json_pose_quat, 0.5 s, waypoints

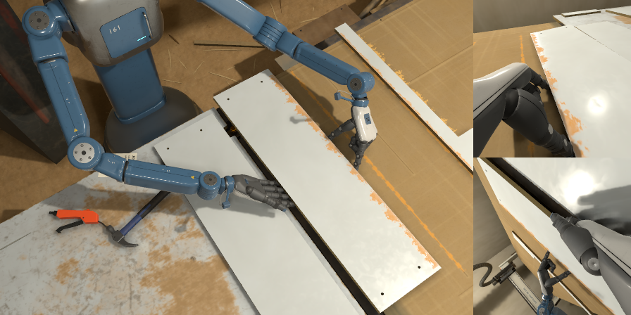R 892 219 152, 19 92 35, 38 26 -89, 42, tips 79 148 105, 37 206 134, 7 216 147, -25 204 141, -56 174 121. L 882 509 31, 0 -51 -86, -100 -2 1, 96, tips 20 13 176, 22 -148 177, 8 -62 106, -14 -57 94, -30 -55 85. Camera 1475 -268 1768, -41 21 -89, 53 85 -5
{"right": {"position": [0.892, 0.219, 0.152], "rotation": [0.792, -0.570, -0.033, -0.215], "gripper": 0.042, "thumb": [0.079, 0.148, 0.105], "index": [0.037, 0.206, 0.134], "middle": [0.007, 0.216, 0.147], "ring": [-0.025, 0.204, 0.141], "little": [-0.056, 0.174, 0.121]}, "left": {"position": [0.882, 0.509, 0.031], "rotation": [0.187, 0.690, -0.675, 0.184], "gripper": 0.096, "thumb": [0.020, 0.013, 0.176], "index": [0.022, -0.148, 0.177], "middle": [0.008, -0.062, 0.106], "ring": [-0.014, -0.057, 0.094], "little": [-0.030, -0.055, 0.085]}}

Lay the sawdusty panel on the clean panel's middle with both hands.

{"right": {"position": [0.892, 0.209, 0.165], "rotation": [0.830, -0.516, -0.017, -0.211], "gripper": 0.044, "thumb": [0.079, 0.148, 0.106], "index": [0.037, 0.201, 0.140], "middle": [0.003, 0.228, 0.129], "ring": [-0.030, 0.217, 0.121]}, "left": {"position": [0.885, 0.515, 0.031], "rotation": [0.191, 0.683, -0.680, 0.187], "gripper": 0.099, "thumb": [0.021, 0.016, 0.175], "index": [0.021, -0.148, 0.177], "ring": [-0.014, -0.058, 0.094], "little": [-0.030, -0.056, 0.085]}}
